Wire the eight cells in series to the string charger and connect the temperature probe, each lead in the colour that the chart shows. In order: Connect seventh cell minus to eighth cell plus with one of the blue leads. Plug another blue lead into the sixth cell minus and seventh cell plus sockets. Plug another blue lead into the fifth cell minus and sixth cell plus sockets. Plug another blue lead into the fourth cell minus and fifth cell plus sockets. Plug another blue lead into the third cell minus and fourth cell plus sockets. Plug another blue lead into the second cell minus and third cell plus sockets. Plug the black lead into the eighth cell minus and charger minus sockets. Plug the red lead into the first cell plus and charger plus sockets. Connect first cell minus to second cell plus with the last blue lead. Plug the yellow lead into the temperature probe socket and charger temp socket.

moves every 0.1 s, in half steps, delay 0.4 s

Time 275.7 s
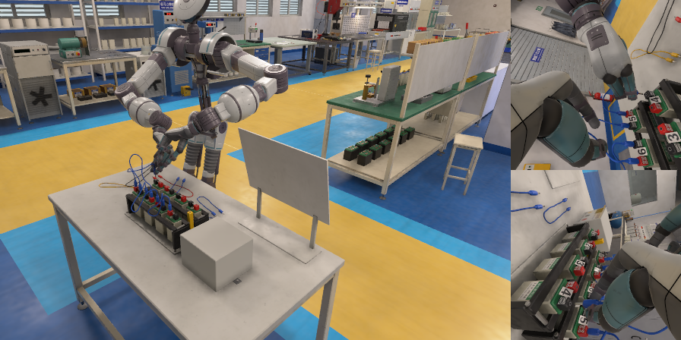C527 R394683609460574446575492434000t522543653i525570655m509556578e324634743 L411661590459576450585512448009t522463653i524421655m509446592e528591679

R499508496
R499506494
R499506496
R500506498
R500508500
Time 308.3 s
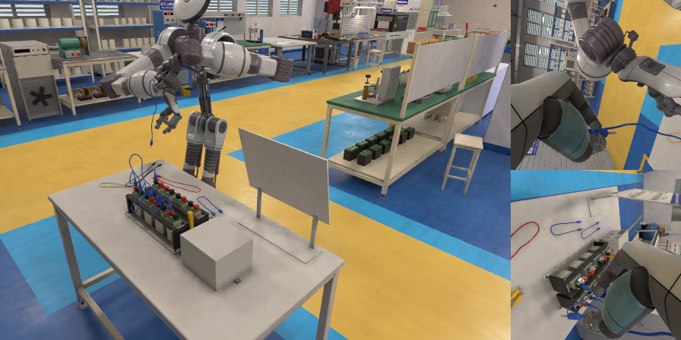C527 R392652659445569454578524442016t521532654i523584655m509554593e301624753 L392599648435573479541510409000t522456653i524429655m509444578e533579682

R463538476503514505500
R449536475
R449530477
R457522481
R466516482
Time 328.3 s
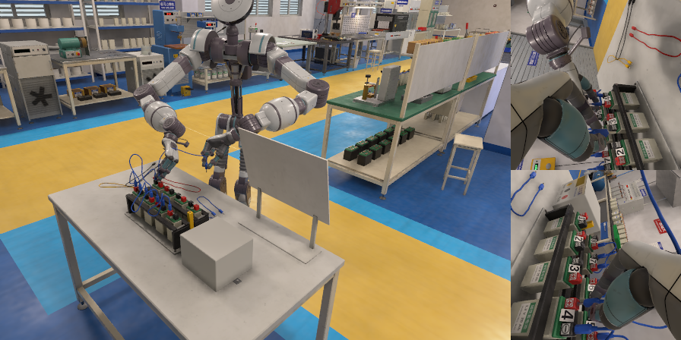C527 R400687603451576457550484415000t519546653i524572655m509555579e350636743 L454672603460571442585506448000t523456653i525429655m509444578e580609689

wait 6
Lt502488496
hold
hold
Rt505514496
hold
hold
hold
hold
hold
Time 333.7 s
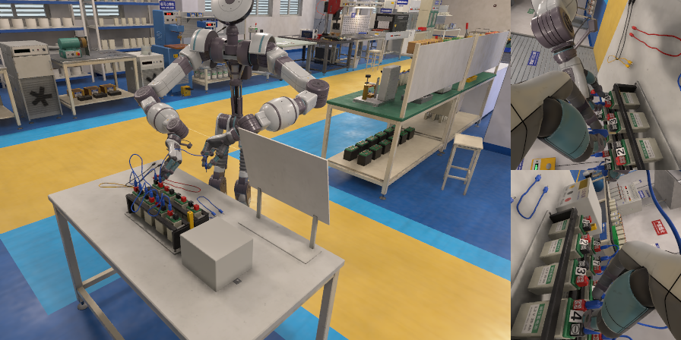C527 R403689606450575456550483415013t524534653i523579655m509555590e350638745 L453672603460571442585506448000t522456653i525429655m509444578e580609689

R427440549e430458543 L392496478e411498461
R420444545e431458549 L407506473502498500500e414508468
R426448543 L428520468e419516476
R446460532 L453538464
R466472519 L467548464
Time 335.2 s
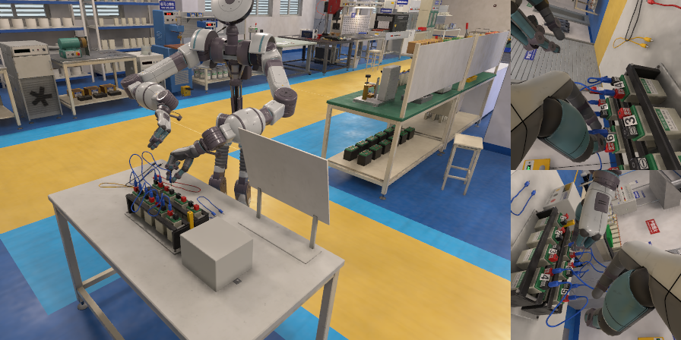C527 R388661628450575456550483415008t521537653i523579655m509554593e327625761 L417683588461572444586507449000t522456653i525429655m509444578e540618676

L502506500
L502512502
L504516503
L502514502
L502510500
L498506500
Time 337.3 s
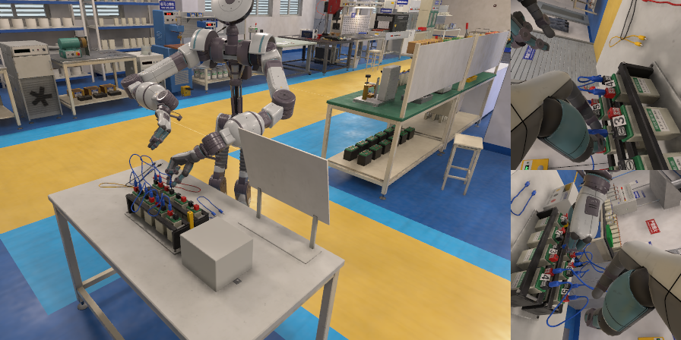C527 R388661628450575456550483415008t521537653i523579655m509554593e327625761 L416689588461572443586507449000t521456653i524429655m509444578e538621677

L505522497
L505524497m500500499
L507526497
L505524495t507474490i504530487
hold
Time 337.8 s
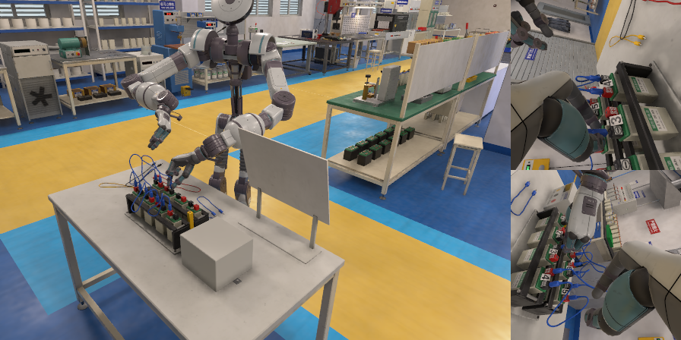C527 R388661628450575456550483415008t521537653i523579655m509554593e327625762 L417690588460572443586508449000t522454652i525429655m509444579e538623678

hold
hold
L503506496t509475490i505530487
L500498500t507481493i503523491
Lt502493498i501508498
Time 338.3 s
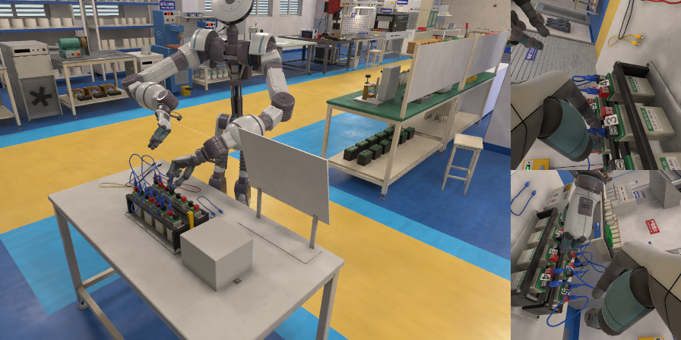C527 R388661628450575456550483415008t521537653i523579655m509554593e327625762 L417692588459572443586509449000t519453652i525427655m509444578e538625678

L500498498t500499500i501500500
R500498500 Lt500501500i501499500
hold
Li500500499
Lt500502499i499498499
Lt501506500i499496499m500501504
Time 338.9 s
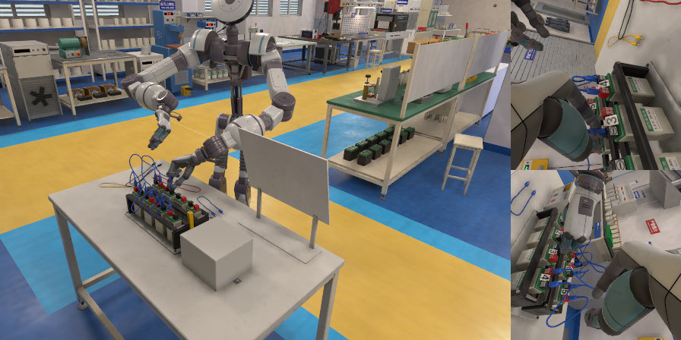C527 R388661627450575456550483415008t521537653i523579655m509554593e327625761 L417692588460572444586508449000t519454652i524427655m509444578e539624678

Lt502507501i499496500m500502508
Li499498500m500502507
L500502502m500500509
L501500504i500501500
L507498509m500499505
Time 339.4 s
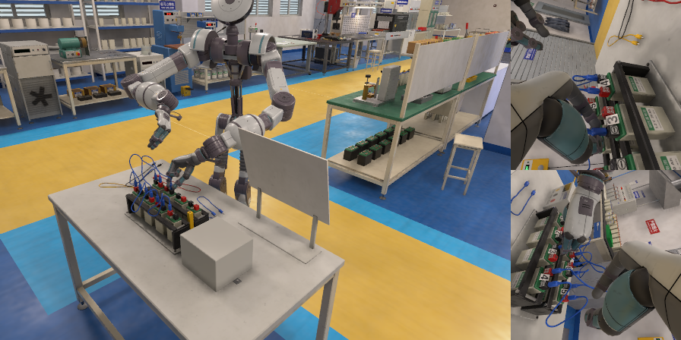C527 R388661627450575456550483415008t521537653i523579655m509554593e327625761 L417692588460572443586508449003t519457652i524423655m509444579e538624678

L515492519
L522486528m500500502e544482503
L526470539e559470502
L531452546e568462503
L532440552e572454504
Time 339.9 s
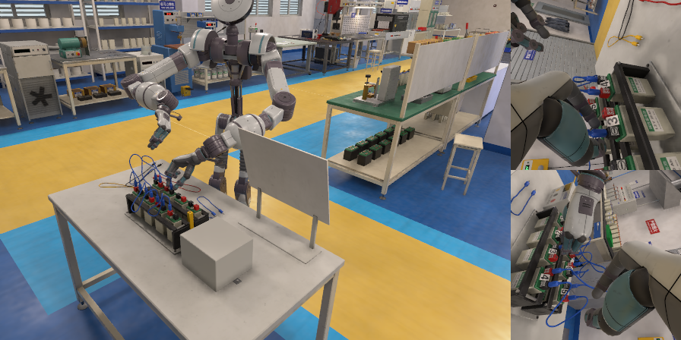C527 R388661627450575456550483415008t521537653i523579655m509554593e327625761 L418691589460572443586508449008t521462653i523421655m509446591e540624678

L530424552e570444505
L526420553e562440506
L520426550e552444505
L512446538e536460504
L506468523e520478501
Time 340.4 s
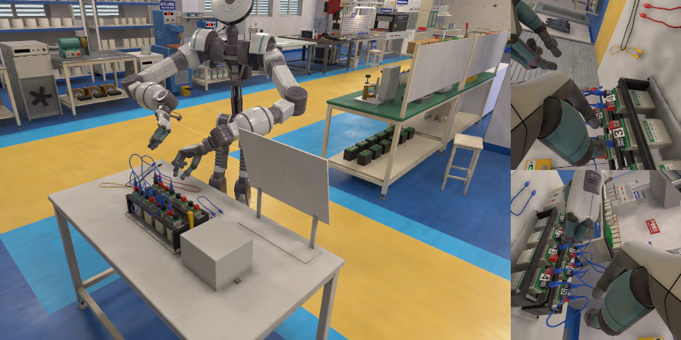C527 R388661627450575456550483415008t521537653i523579655m509554593e327625761 L424683597460572443586508450008t521462653i524422655m509446593e555615679

L503482509e510488502
hold
hold
hold
R492496511502498502500 L510496504500498500500
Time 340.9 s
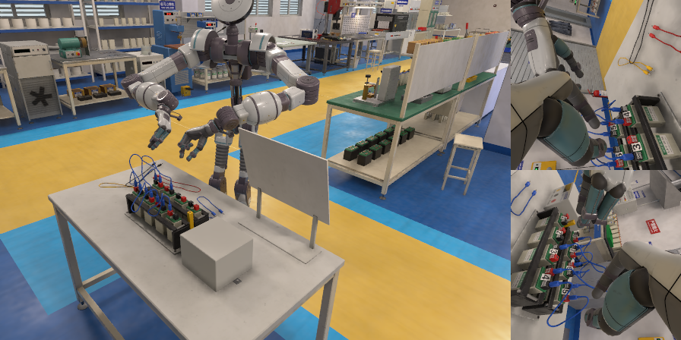C527 R388661628450575456550483415008t521537653i523579655m509554593e327625762 L429665610460572443586508450008t521462653i524422655m509446593e568603680

R482490523502496502500 L525490508500496500500
R467482543502492502500 L548480516500490498500
R453476561504488503500 L567472525501486496500
R443470574506486503500 L576464531501484496500e570440530
R439468577506486503500 L582464532503482496500e573442536
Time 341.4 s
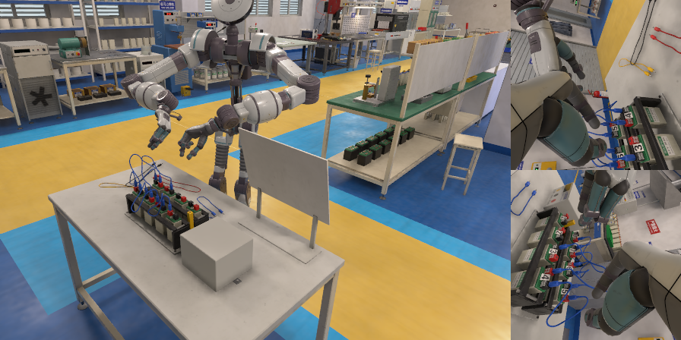C527 R388661628450575456550483415008t521537653i523579655m509554593e327625762 L429664610460572443586508450008t521462653i524422655m509446593e568602680

R436470579506486503500 L584466530503482496500e572450540
R439470577506486503500 L584470530503482496500
R439470577508486503500e454436594 L585468528503482496500
R437466577508486503500e462432597 L585464528503482496500
R437466577506484503500e467434600 L584464530503482494500
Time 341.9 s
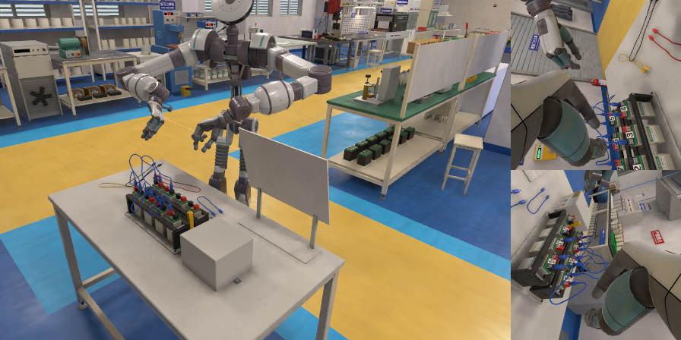C527 R375654643453574453559487420008t521537653i523579655m509554593e314616779 L447656616469573439592506461008t521462653i524422655m509446593e584590687

R438470579506484503500 L584468530503482494500
R436470579508486503500 L583466528503482496500
R437466577508486503500 L583462526503482496500
R441468573506486503500 L581466526503484496500
R446472566506486503500 L573472524503484496500
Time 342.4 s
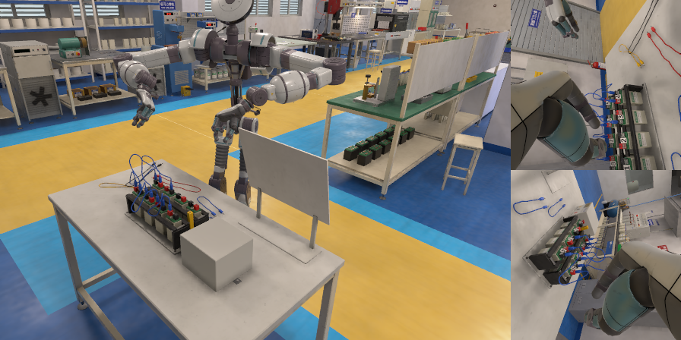C527 R360646663456575450570493429008t521537653i523579655m509554593e303600804 L470648623482574436597504477008t521462653i524422655m509446593e603582701

R457480550 L554478519501488496500
R470488532504494501500 L535484512501492496500
R486496512 L516494503
R494498501
hold
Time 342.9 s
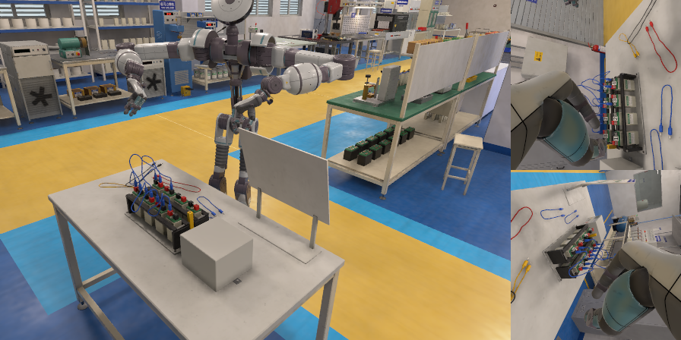C527 R345639683460575448579499438008t521537653i523579655m509554593e300588829 L492639631494576435600502492008t521462653i524422655m509446593e617580718

hold
hold
hold
hold
R500498500 L500500500
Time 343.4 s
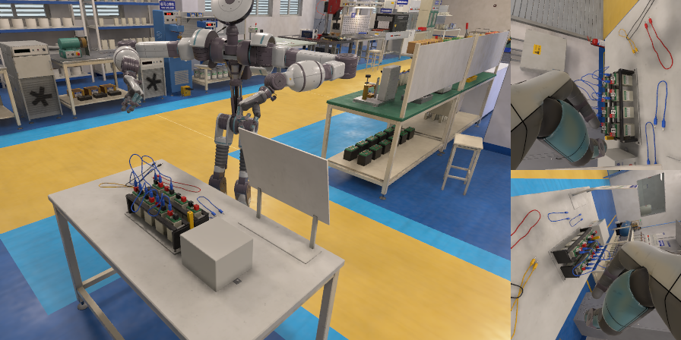C527 R341637687462576448580500441008t521537653i523579655m509554593e300585835 L496637632497576435600500496008t521462653i524422655m509446593e620580722

hold
hold
hold
B501500501
B507502510
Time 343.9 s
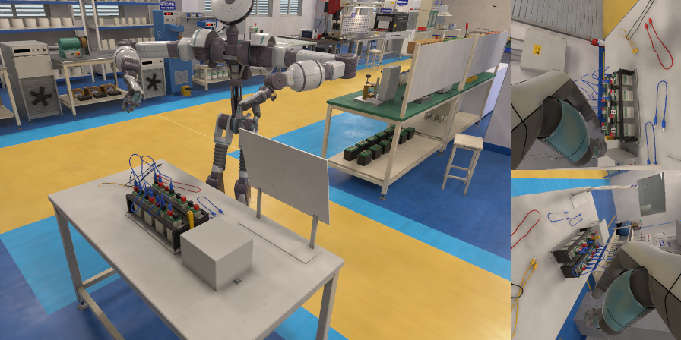C527 R341637687462576448580500440008t521537653i523579655m509554593e300585835 L496637632497576435600500496008t521462653i524422655m509446593e620579722

R498502498 B519505527
B532508546
R502506486 B541511558
B544513562
B541512558
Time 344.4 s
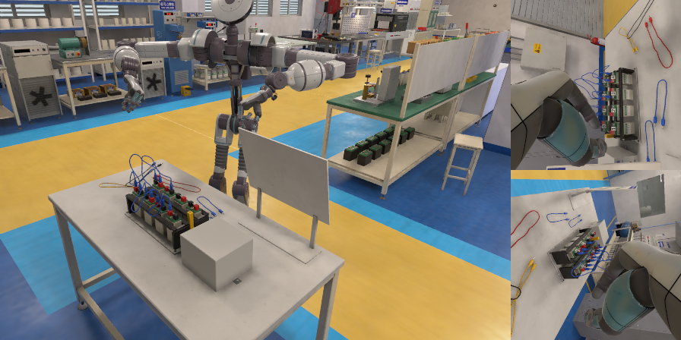C527 R342636686462576447581500441008t521537653i523579655m509554593e300585832 L498636632498576435600500497008t521462653i524422655m509446593e620579722

B533509547
B521506531
hold
hold
hold
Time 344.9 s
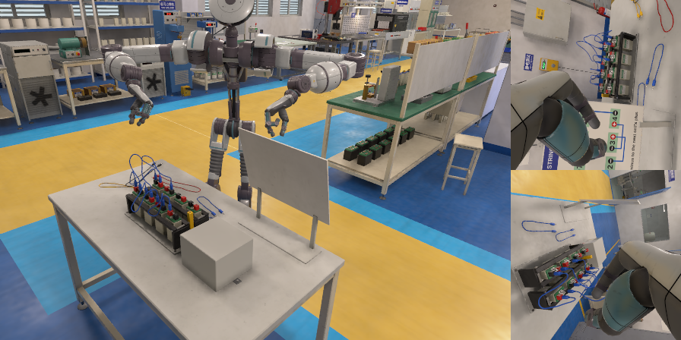C527 R370637637474577441591500460008t521537653i523579655m509554593e297585779 L534638618512577437598500518008t521462653i524422655m509446593e633580733

hold
hold
hold
hold
hold
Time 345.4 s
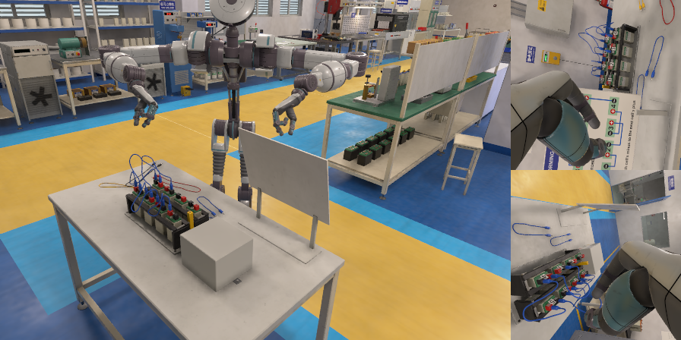C527 R375636632476576440593500463008t521537653i523579655m509554593e299585764 L539636619514576436598500521008t521462653i524422655m509446593e637579737

hold
hold
R511492494501502496500t500499500i500501500
R525486484502506490500
R546480469503512482500
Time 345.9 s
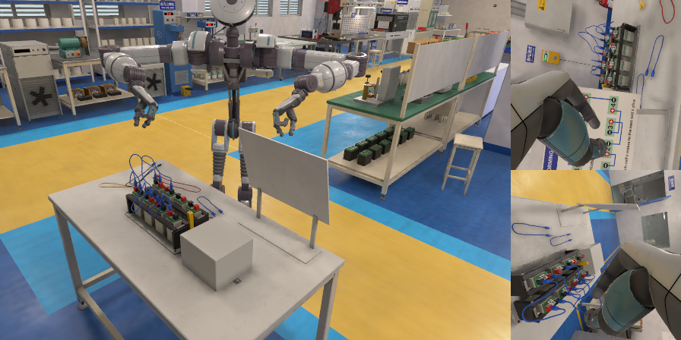C527 R376636631476576440593500463008t521537653i523579655m509554593e299585764 L540637618514576437598500521008t521462653i524422655m509446593e637579737

R563476460504518476500
R577474454507520471500
R583476451507522469500
R583482449506522466500
R586490447506522466500
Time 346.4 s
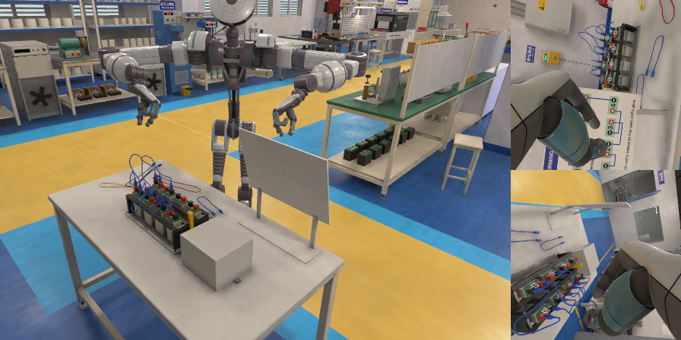C527 R382633628480579442590492457010t521537653i523579655m509554593e300587759 L540637618514576437598500521008t521462653i524422655m509446593e636579737

R583494449505522468500e535534423
R585498449505522468500e541538424
R586498447503524468500e545546426
R585500449504524466500
R583502449506522466500
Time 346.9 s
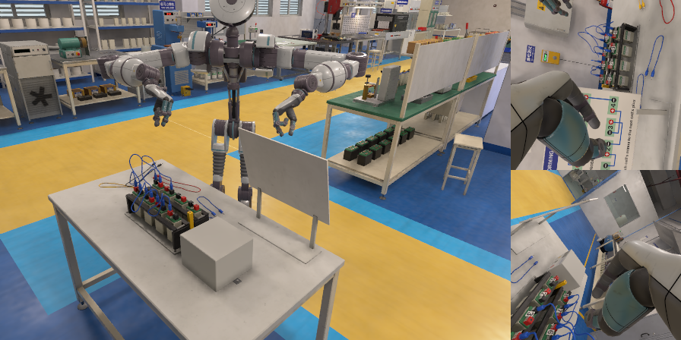C527 R402629616492587451576474441010t521537653i523579655m509554593e306594739 L540637618514576437598500521008t521462653i524422655m509446593e637579737

R583500449505522468500
R586500447505522468500
R585502449503522468500
R583504449503524468500e574560443
R579508452505524468500
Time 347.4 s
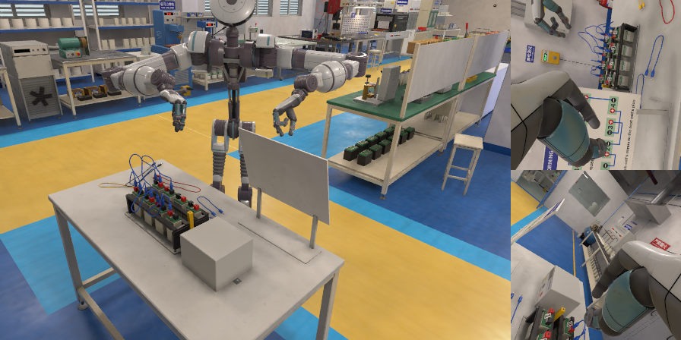C527 R428629602510590457549458424010t521537653i523579655m509554593e319606719 L540637618514576437598500521008t521462653i524422655m509446593e637580737

R570526459505522468500
R554550466505522468500
R538576476503524468500
R525592482503524468500
R520602487505524468500e553600535
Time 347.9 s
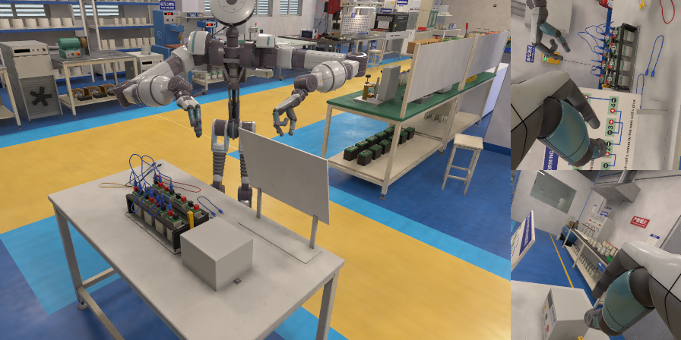C527 R450630589528587459519453414010t521537653i523579655m509554593e338621703 L540637618514576437598500521008t521462653i524422655m509446593e637579737

R520604487505524468500e557596538
R522602487505524468500e564596541
R522608487505524468500e571596546
R520604487505524468500e577590549
R520604487505524468500e583586550
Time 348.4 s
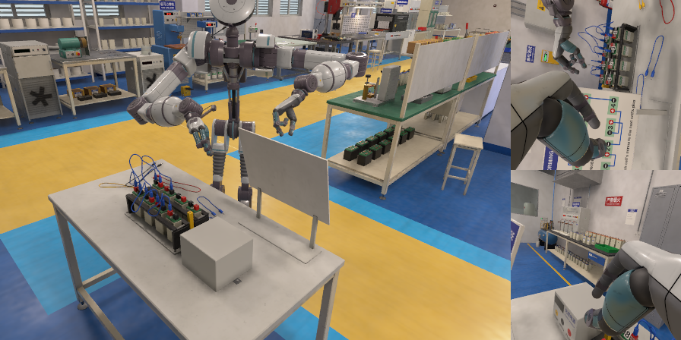C527 R459648584542580458491457410010t521537653i523579655m509554593e353644705 L540637618514576437598500521008t521462653i524422655m509446593e637579737

R520606487505524468500e589582551
R522608489505524468500e595576550
R522604487505524468500e599568549
R522604489505524470500e604558548
R522606489505522472500e604550544
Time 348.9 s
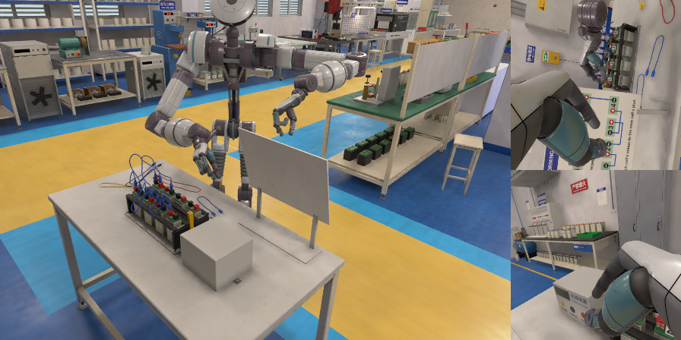C527 R466676579556567452459472413010t521537653i523579655m509554593e371667716 L540637618514576437598500521008t521462653i524422655m509446593e637579737

R522600489504520474500e602538535
R518596491503516482500e587526525
R514582490502510490500
R509558493
R505538497
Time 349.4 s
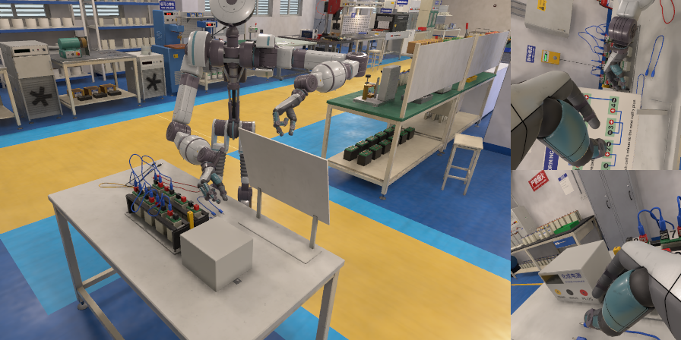C527 R472701576563553444438491422010t521537653i523579655m509554593e396682727 L540636618514576437598500521008t521462653i524422655m509446593e637579737

hold
R500506500
R500500500
hold
hold
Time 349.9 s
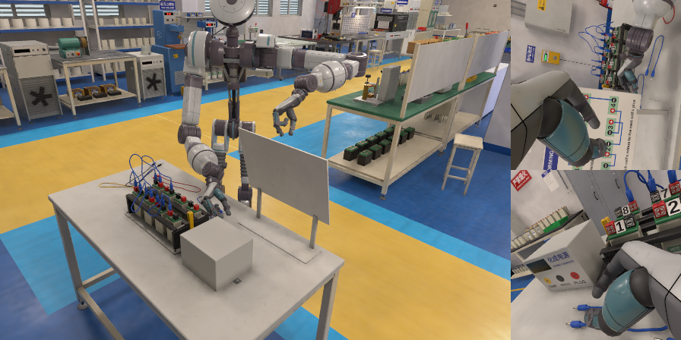C527 R475717574563550441433497426010t521537653i523579655m509554593e410686730 L540637618514576437598500521008t521462653i524422655m509446593e637579737

hold
R507502493
R516506486
R530512477
R539518470500500500500e544484469
R546518467e535476457
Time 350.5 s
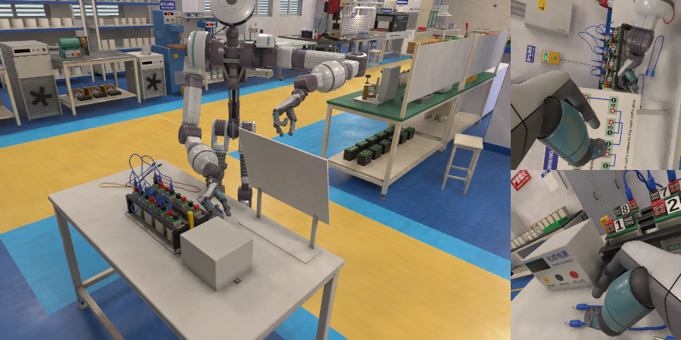C527 R475718574563550441433497426010t521537653i523579655m509554593e411686730 L540637618514576437598500521008t521462653i524422655m509446593e637579737

R544520469e524472451
R537522474e518472454
R528524480e512476462
R516522486e509482473
R507522493e507488483
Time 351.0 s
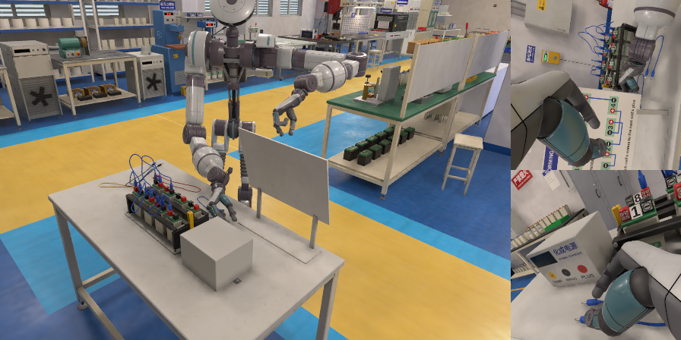C527 R484721568564550441433497425010t521537653i523579655m509554593e419682723 L540637618514576437598500521008t521462653i524422655m509446593e637579737

R502522498e502492490
R500516500e497494491
R500512500e495494493
R500510500e495496493
Re497496495
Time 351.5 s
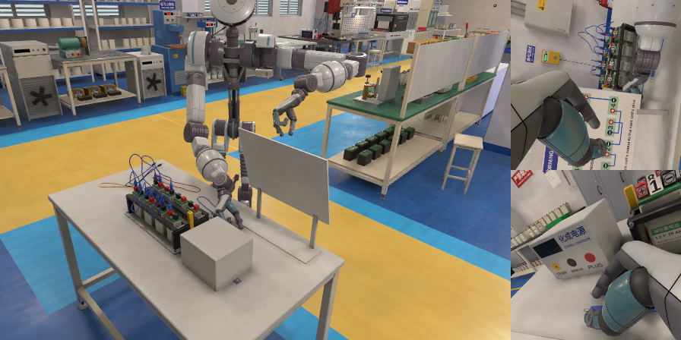C527 R490726563563550441433497426010t521537653i523579655m509554593e423677715 L540637618514576437598500521008t521462653i524422655m509446593e637579737

hold
Rt496500500
R500506500
Rt495499499
hold
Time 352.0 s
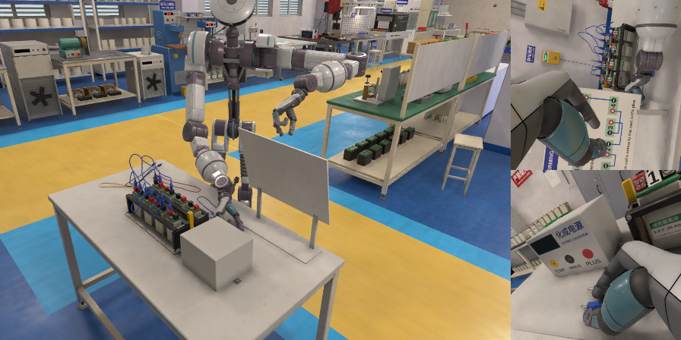C527 R490729563563550441433497426009t524537653i523579655m509554593e422676713 L540637618514576437598500521008t521462653i524422655m509446593e637579737

Rt494499499
Rt493499500
hold
Rt492499500m499500500
R498508500t495499500i500499500e493496495
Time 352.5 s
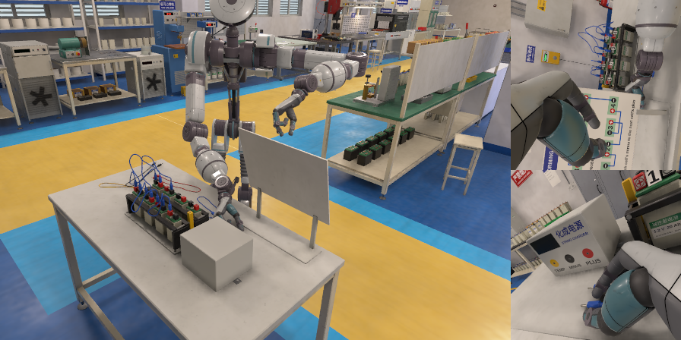C527 R490729563564550441433497426009t524537653i523579655m509554593e422675713 L540637618514576437598500521008t521462653i524422655m509446593e637579737

Rt497503500i500496500e491496492
Ri500496500
Ri501495500
Rt496504500i500495500
Rt496504500i500495500
